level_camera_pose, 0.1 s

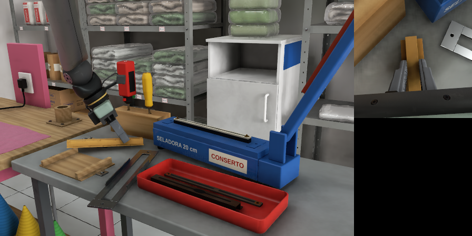R -163 342 952, 48 87 6, 25 -7 -96, 18. Base. Camera 1169, -1 29 96, 100 3 0
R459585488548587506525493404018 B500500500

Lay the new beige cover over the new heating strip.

R459581488548587506526493404012
